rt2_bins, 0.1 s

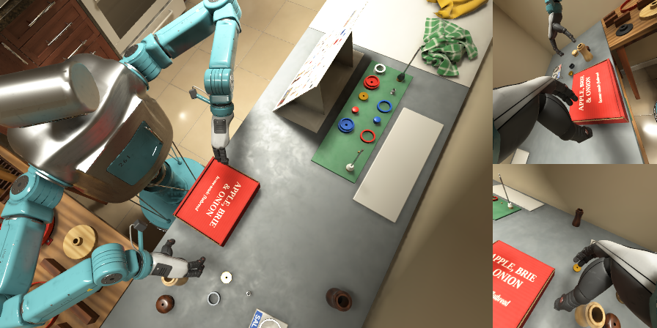R 495 -172 180, -15 38 -91, 98 -3 -17, 83, tips 15 -2 124, 21 96 125, 4 95 126. L 419 146 176, -1 0 -100, -48 88 0, 62, tips 15 -8 124, 21 -85 126, 4 -85 125. Base. Camera 733 -92 984, -26 26 -93, 86 50 -10

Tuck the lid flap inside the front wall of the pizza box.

1 128 128 128 128 128 128 36 128 128 128 128 128 128 128 128 128 128 128 128 128 128 128 91 128 128 128 128 128 128 128 128 128 128 128 128
